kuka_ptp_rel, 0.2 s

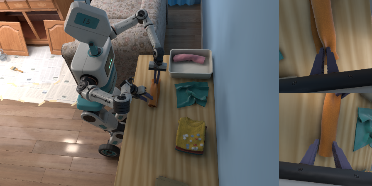R joints 109 31 -128 138 -138 59 31, 389 -74 49, 48 22 -85, 87 1 49, 42. L joints 105 33 -121 102 -68 57 -32, 425 98 36, -11 -23 -97, -99 0 11, 8. Torso joints 303. Base. Camera 635 -1082 1493, -18 58 -79, 98 14 -11

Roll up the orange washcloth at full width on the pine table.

R: PTP_REL {A1 -4.13, A2 0.71, A3 0.76, A4 -0.81, A5 -3.19, A6 1.67, A7 -0.53}
L: PTP_REL {A1 -0.06, A2 -0.02, A3 -0.03, A4 -0.01, A5 -0.05, A6 -0.06, A7 0.01}
L: GRIP(6.6)
